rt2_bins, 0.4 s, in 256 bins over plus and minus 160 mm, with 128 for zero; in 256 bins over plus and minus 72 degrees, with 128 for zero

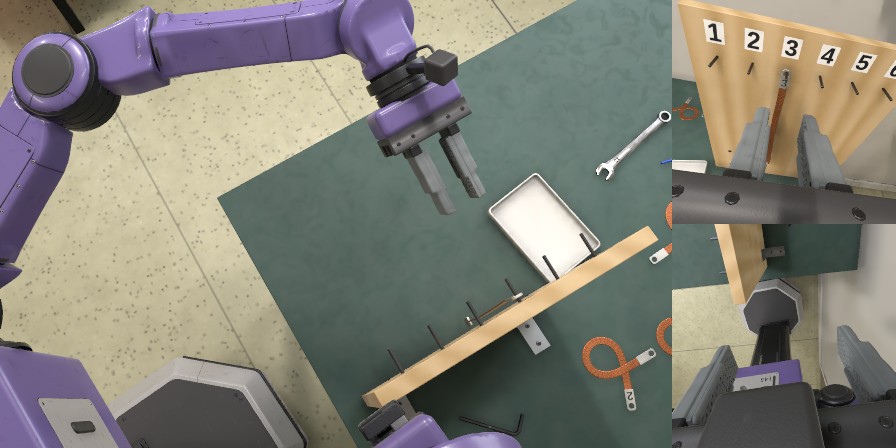R 392 -162 550, 0 0 -100, 0 -100 0, 94. L 608 26 386, -8 -93 -35, -100 8 0, 28. Camera 377 -80 1094, 14 21 -97, 82 -58 -1

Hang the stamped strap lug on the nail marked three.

1 128 128 128 128 128 128 0 128 128 128 128 128 128 179
